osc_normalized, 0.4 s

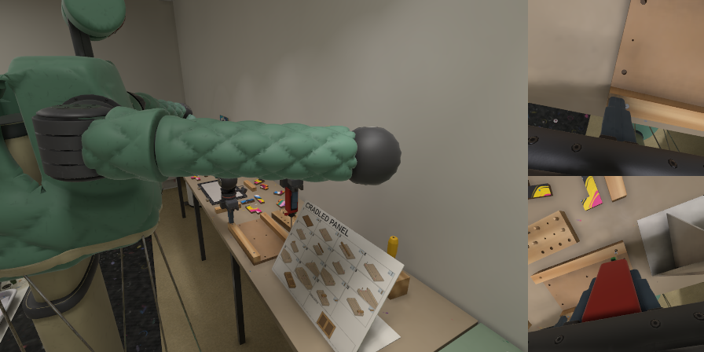R 644 97 1016, -1 0 -100, 2 -100 0, 42. L 435 334 851, 0 0 -100, 15 -99 0, 0. Base. Camera 250 -824 1515, 27 89 -36, 95 -31 -3

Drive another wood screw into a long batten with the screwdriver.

[0.003, 0.001, -0.128, 0.000, 0.000, 0.000, 0.42, 0.000, -0.002, 0.001, 0.000, 0.000, 0.000, 1.00, 0.000, 0.000, 0.000]
